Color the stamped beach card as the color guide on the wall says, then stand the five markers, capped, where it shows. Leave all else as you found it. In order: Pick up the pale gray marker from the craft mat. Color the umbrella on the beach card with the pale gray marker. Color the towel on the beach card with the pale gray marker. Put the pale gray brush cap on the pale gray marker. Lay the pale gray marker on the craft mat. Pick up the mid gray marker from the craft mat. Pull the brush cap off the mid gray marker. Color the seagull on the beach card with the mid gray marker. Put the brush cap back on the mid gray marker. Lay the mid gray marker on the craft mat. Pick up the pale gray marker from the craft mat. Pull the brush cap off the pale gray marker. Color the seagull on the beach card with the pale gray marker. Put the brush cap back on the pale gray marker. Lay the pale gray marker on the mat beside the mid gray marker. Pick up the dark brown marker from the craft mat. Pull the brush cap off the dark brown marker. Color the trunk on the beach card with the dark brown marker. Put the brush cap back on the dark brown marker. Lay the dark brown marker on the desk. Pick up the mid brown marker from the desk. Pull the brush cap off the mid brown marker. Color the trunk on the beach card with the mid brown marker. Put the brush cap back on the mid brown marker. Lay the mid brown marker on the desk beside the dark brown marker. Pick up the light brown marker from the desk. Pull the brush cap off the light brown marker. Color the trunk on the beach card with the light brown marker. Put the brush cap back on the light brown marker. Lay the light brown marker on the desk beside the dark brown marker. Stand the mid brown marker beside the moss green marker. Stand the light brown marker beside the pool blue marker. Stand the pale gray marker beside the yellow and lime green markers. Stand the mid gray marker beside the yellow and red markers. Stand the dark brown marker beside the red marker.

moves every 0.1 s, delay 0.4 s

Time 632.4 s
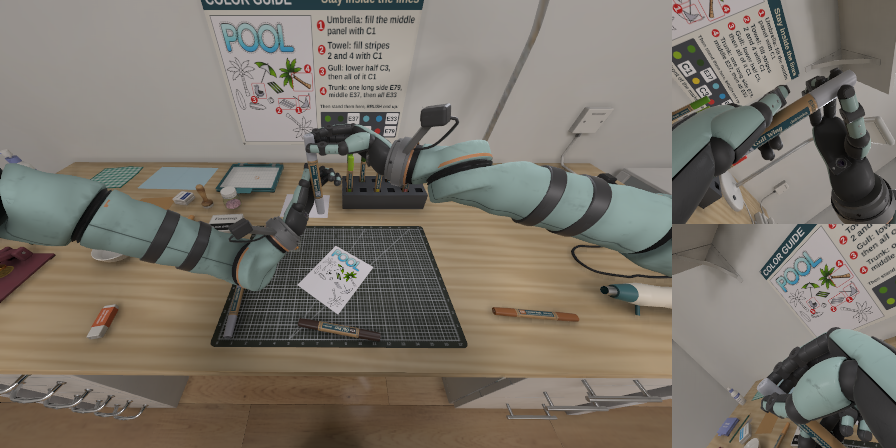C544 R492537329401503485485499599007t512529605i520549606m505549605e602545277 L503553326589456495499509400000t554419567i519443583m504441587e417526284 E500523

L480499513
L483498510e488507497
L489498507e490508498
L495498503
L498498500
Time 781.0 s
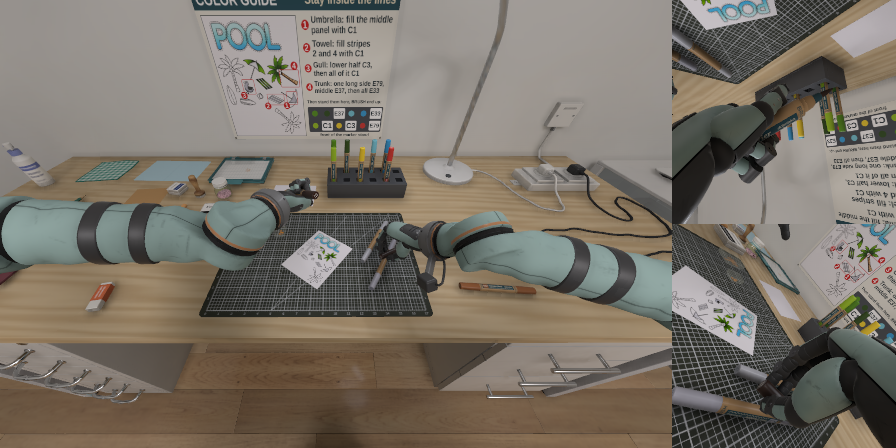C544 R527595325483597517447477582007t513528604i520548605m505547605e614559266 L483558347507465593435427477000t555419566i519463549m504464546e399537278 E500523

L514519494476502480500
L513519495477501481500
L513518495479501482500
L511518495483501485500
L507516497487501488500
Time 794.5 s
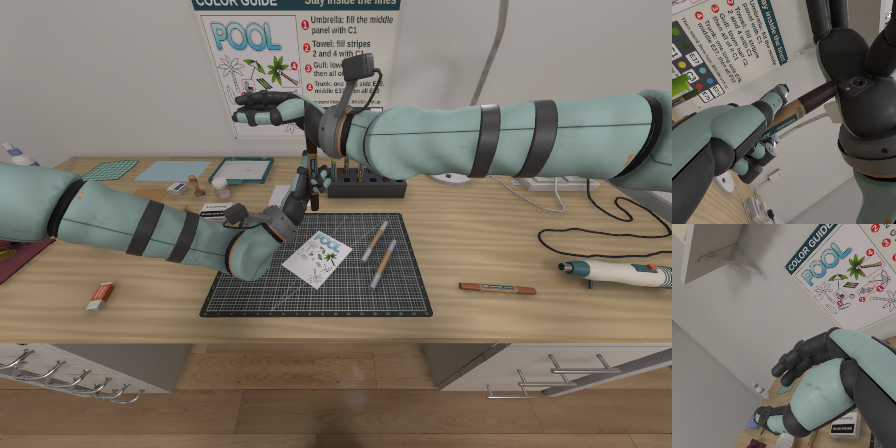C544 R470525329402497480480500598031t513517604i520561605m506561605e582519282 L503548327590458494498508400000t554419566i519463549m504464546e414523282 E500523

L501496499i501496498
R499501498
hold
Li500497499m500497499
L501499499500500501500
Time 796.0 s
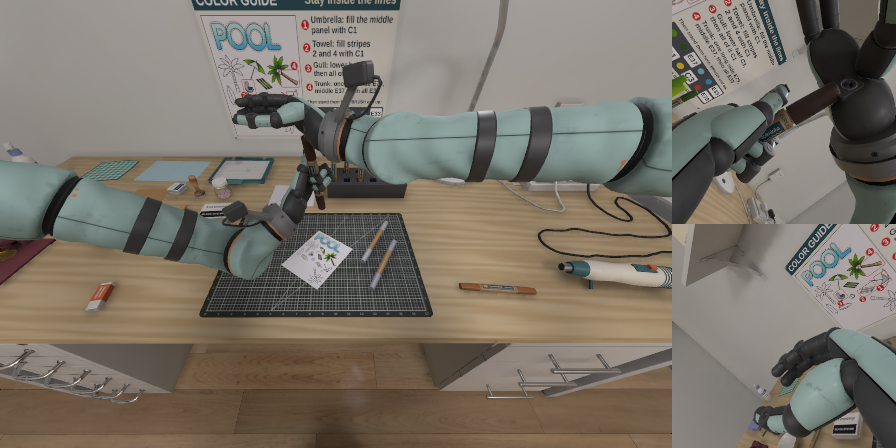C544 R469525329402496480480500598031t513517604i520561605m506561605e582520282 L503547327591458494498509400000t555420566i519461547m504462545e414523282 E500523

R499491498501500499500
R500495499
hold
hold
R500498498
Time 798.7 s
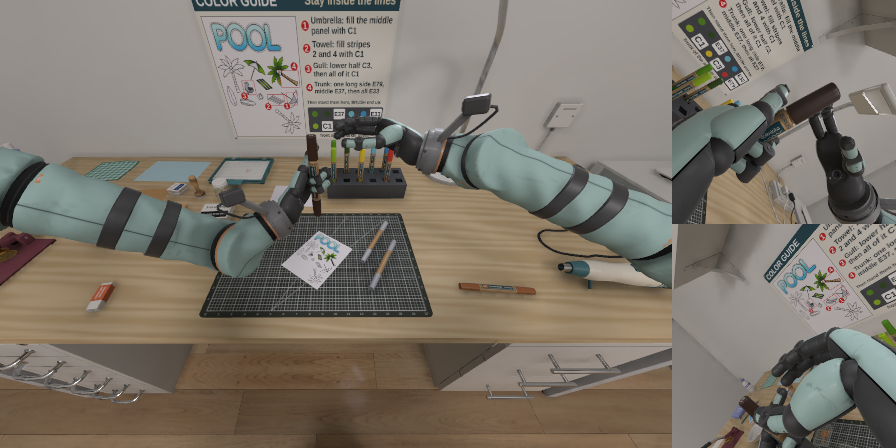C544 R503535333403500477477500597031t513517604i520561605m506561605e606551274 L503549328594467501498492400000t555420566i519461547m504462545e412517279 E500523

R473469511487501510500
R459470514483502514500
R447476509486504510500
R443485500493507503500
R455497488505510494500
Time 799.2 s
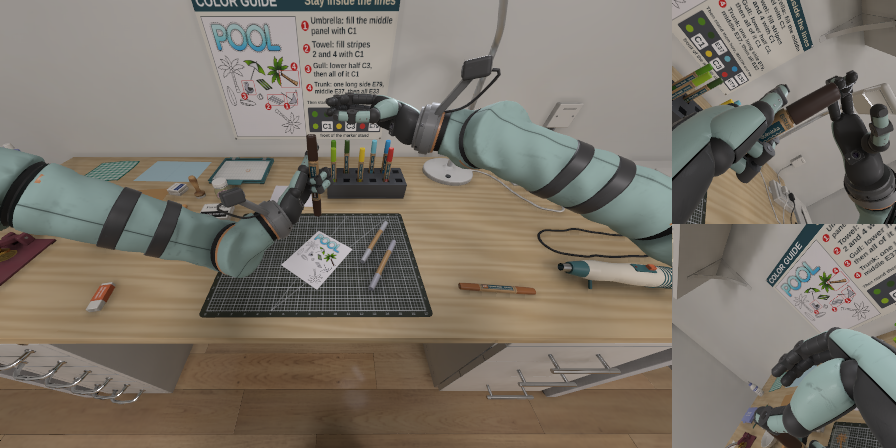C544 R499525335403492477476506597031t513517604i520561605m506561605e603545276 L503549328594467501498492400000t555420566i519461547m504462545e412517279 E500523

R471507481513511487500
R485510483513509486500
R492511488511506489500
R496512493507504493500
R498512496
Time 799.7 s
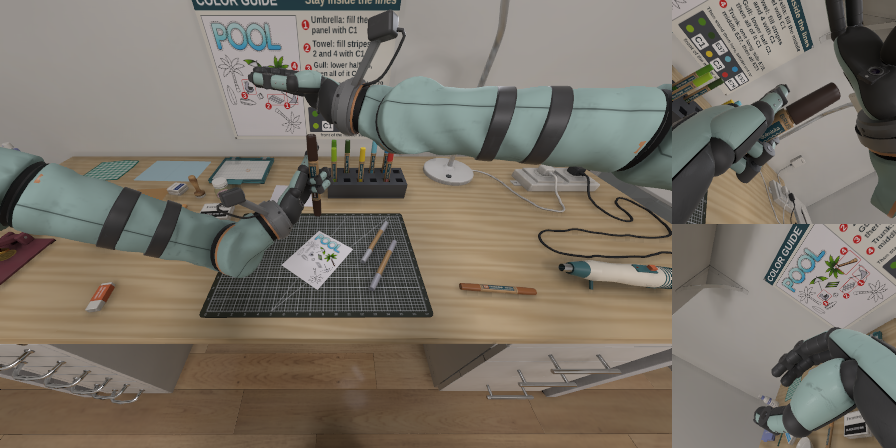C544 R473518336402485488486514598031t513517604i520561605m506561605e584520281 L503549328594466501498492400000t555420566i519461547m504462545e413517279 E500523

R500510497
R500508497
R501505498500500501500 L501497498500500501500
R501503499501500502500 L501497499
R501501500501500503500 L501497499500500502500
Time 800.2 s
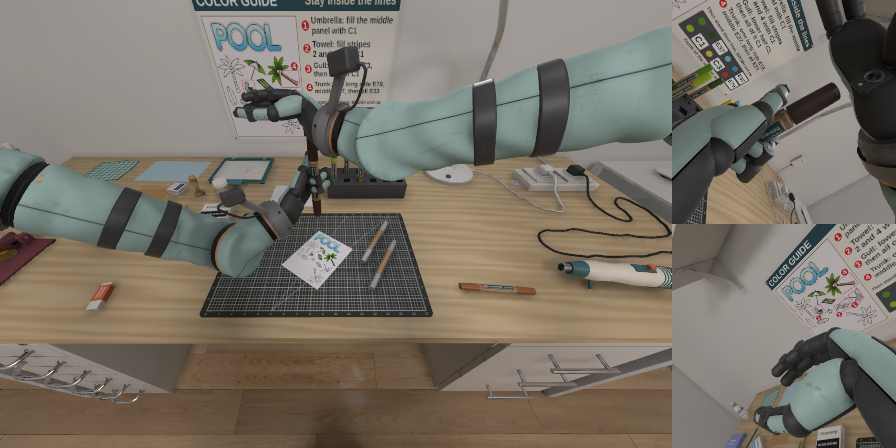C544 R470525332400500496496501600031t513517604i520561605m506561605e574504276 L503549328594466501498492400000t555420566i519461547m504462545e413517279 E500523

R501501500500500503500 L501496499501500502500
R502501500500500503500 L501495499501500502500i500498499
R502502499500500504500 L501494499501500502500e498500499
R501503499500500504500 L501493498501500502500i501497499e495503499
R501504500500500504500 Le496502499
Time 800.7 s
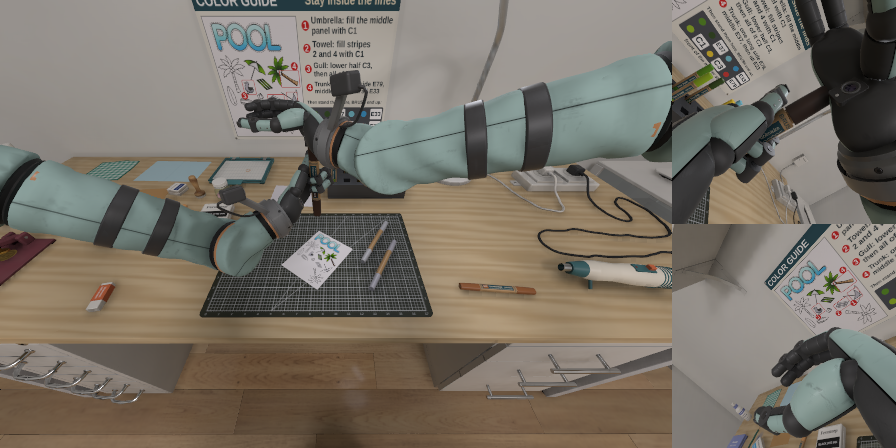C544 R470528332400497496496501600031t513517604i520561605m506561605e575507278 L503549328595468501498492400000t554419566i519461547m504462545e413516279 E500523

Li501496499m500495499
L502495499501500503500
L502494499
hold
hold
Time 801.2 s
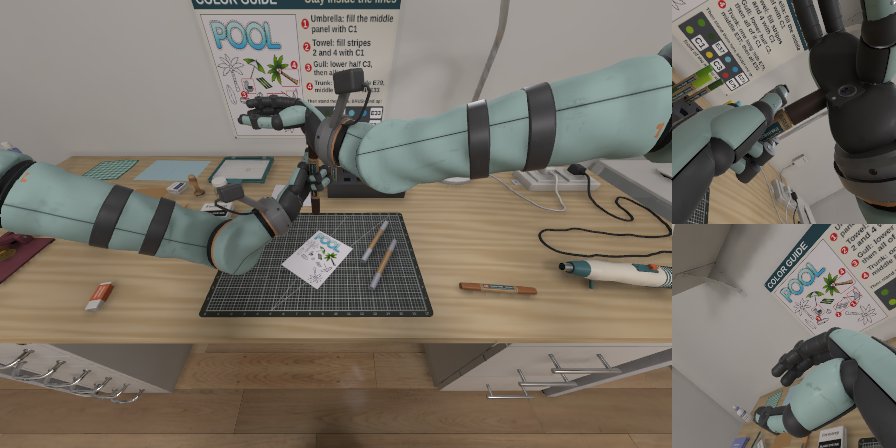C544 R471527332400496496496501600031t513517604i520561605m506561605e576507278 L503548328595468501498492400000t554419566i519462547m504462544e411517278 E500523

R500505499500499506500 L501494499501500504500
R501505499501499507500
hold
R500506498500500506500
hold
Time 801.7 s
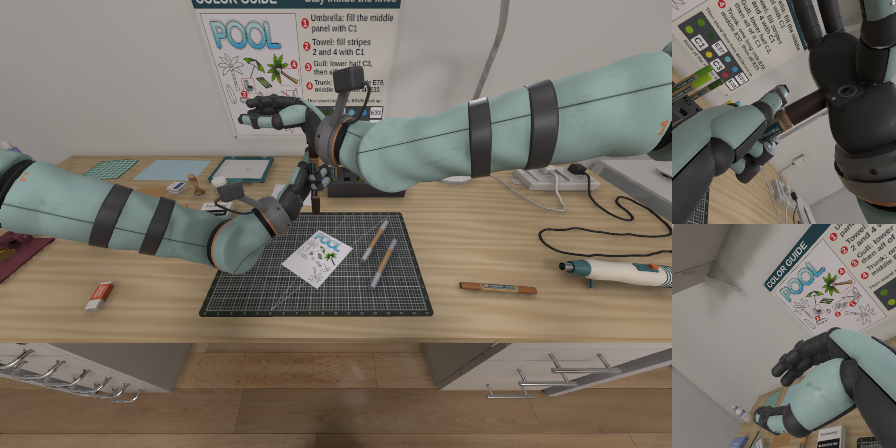C544 R471527332400496496496501600031t513517604i520561605m506561605e575507277 L503548328595469501498492400000t554419566i519461547m504462545e411517278 E500523

R500505499
R500505499 L502494499
hold
hold
R500506499500500507500 L502494498
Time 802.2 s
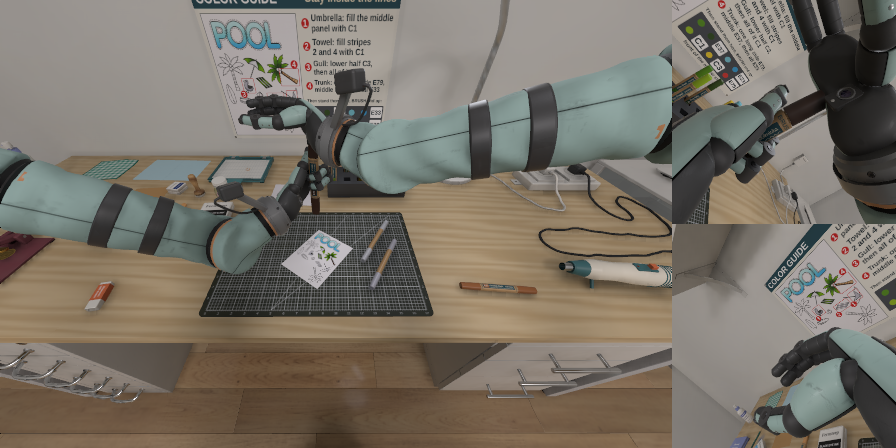C544 R471527332400496496496500600031t513517604i520561605m506561605e576507278 L503548328595469501498492400000t554419566i519461547m504462545e411517278 E500523

R499506499500500508500 L502494498501500505500
L502493499
R500504499
L501499499
hold
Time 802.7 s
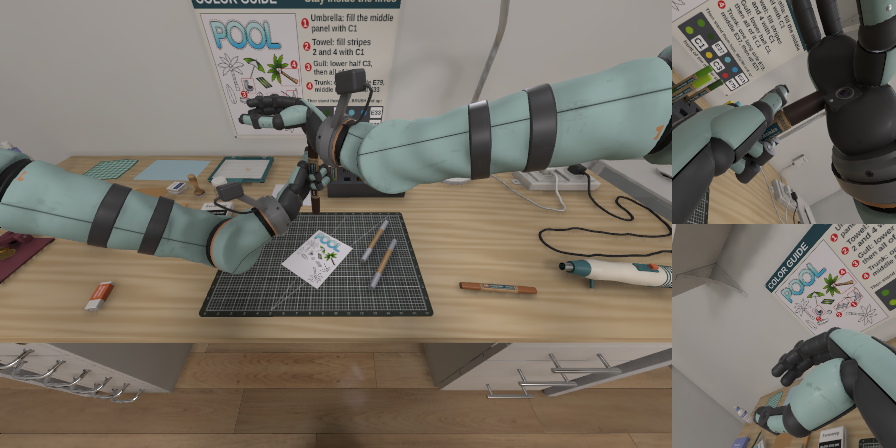C544 R471527332400495496496500600031t513517604i520561605m506561605e576508278 L503547328595469501498492400000t554419566i519461547m504462545e411517278 E500523

hold
R500500498
hold
R499497498500500499500 L500500499500500499500
R498495497500500495500 L500503499500500497500
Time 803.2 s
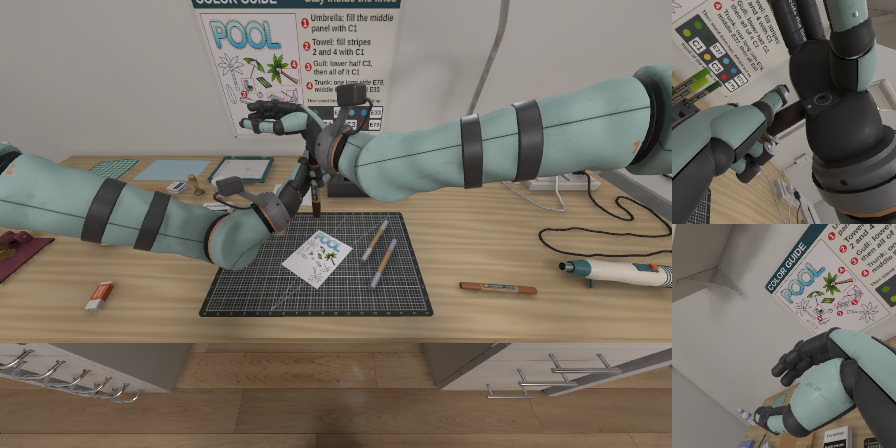C544 R471529332400491496496500600031t513517604i520561605m506561605e576510279 L504546328596471500498493400000t554419566i519461547m504462545e411515277 E500523

R499493497500500496500 L499504498499500497500
R499491498500500498500 L499503498499500498500m500496498
R500487498500500498500 L500501499500500499500i500497499m500497499
R500485498500500497500
R500487498500500498500
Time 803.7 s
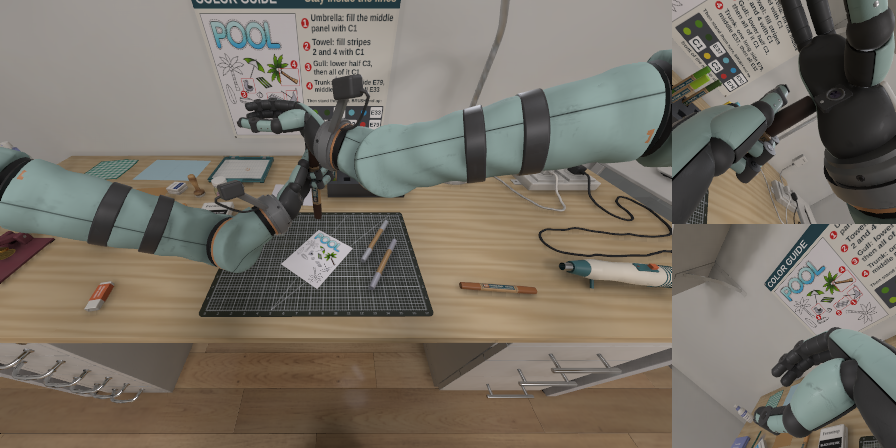C544 R470528332400496496496500600031t513517604i520561605m506561605e575508278 L504547328595469500498493400000t554420566i520461547m504462545e411517278 E500523

R500491498500500499500
R500494499
R500497499
hold
hold
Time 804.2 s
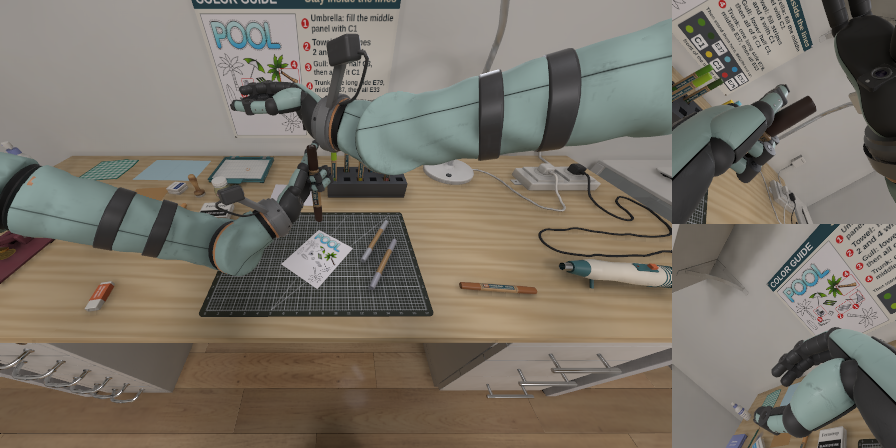C544 R470522332400500496496501600031t513517604i520561605m506561605e575503275 L503548328594467501498492400000t554420566i519461547m504462545e411518279 E500523

hold
hold
R501498498
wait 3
R501502495 L501501495500499500500
R502507490500499500500 L502505490
R504514482500498500500 L504512483500498500500
R505521474500498500500 L506518477500497500500
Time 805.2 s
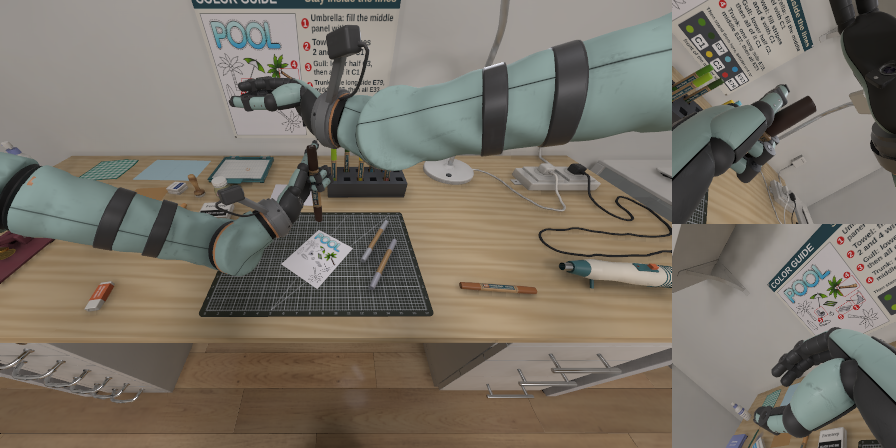C544 R470522332400500496496501600031t513517604i520561605m506561605e575502275 L503548328594467501498492400000t554420566i519461547m504462545e411518278 E500523

R506529466501497500500 L508526469500496501500
R507535460501497500500 L509531462500495501500e510527513
R507537457500496500500 L510532461500495501500i500498499m500498498e514533514
R507535459500496500500 L509530464500495501500e513536513
R506530467500497500500 L507525471500496501500i500497499m500497498
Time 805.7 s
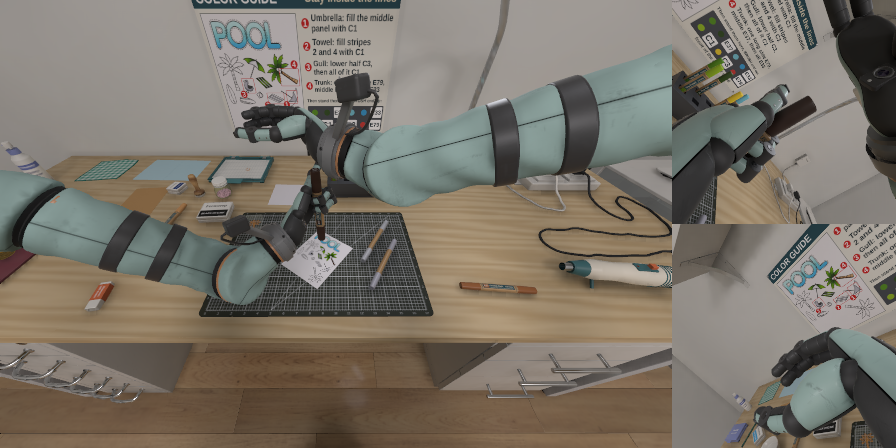C544 R471529324400500494494501600031t513517604i520561605m506561605e577503275 L505554321594467504501492400000t554420566i519461547m504462545e411522280 E500523

R504524475500497500500 L505518479
R502518484 L503513487m501496499
R500513491501499500500e495509506 L501512493500500500500
R500512495e496509506 L500511497
R500512498 L500511499
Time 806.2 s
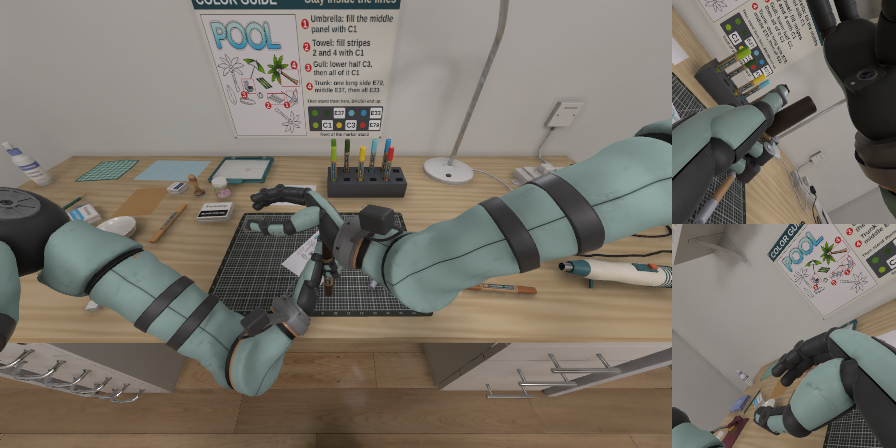C544 R475549303401500489489500599031t513517604i520561605m506561605e580510278 L509572302594469514512492401000t554420566i519461547m504462545e417540287 E500523

R500509499 L501509499
R500508499 L501508499
R500504499
R500501499 L499502500i500498499m500498498
Lm500497498
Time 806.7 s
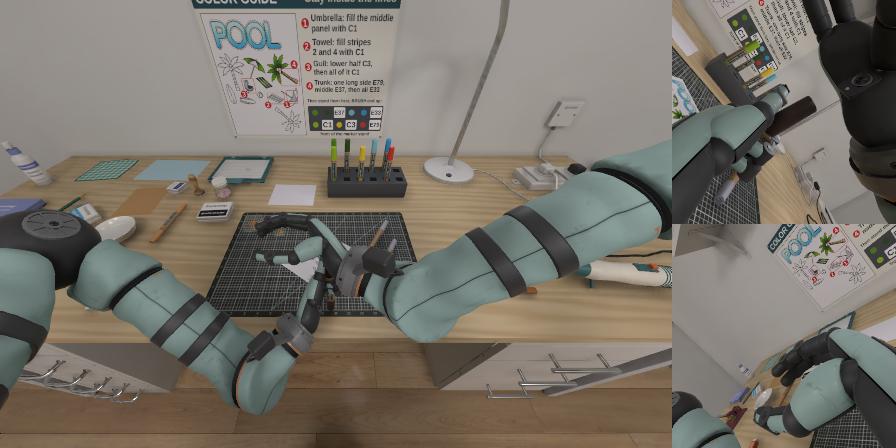C544 R476557299401500487487500599031t513517604i520561605m506561605e579515281 L510579299594469514512492401000t554420566i519461547m505462545e419548288 E500523

Li500497499
hold
Li500496498m500495499
R500498500
hold
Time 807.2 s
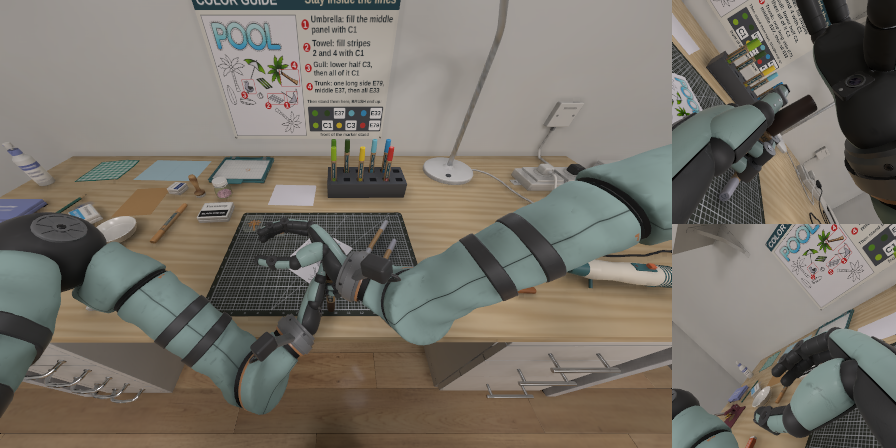C544 R476560300401500487487500599031t513517604i520561605m506561605e579518283 L510581299594470514512492401000t555420566i519461547m505462545e419549288 E500523

hold
R500503500
R500507500
R500508500
R501508499
R501506499500500501500
R500503500500500502500
R500501500500500503500 L499500500
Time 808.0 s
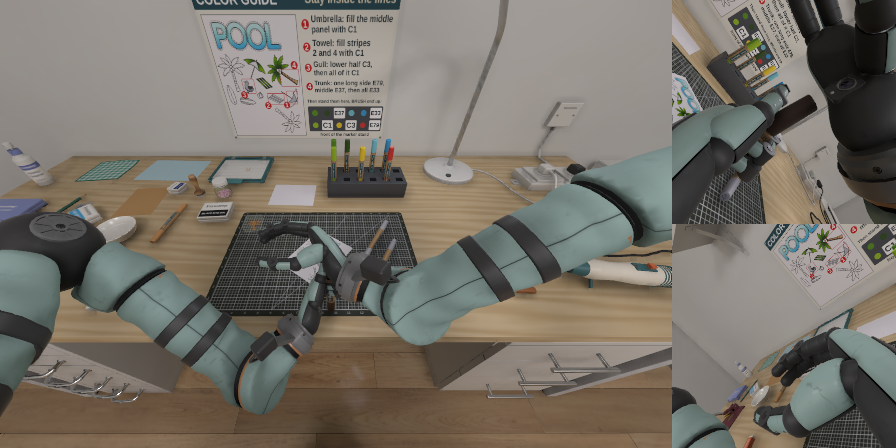C544 R476561300401500487487500599031t513517604i520561605m506561605e579520283 L510581299595470514512492401000t555420566i519461547m505462545e419549289 E500523

R501501499500500504500
R501502500
R501502500499500503500
R500502500
hold
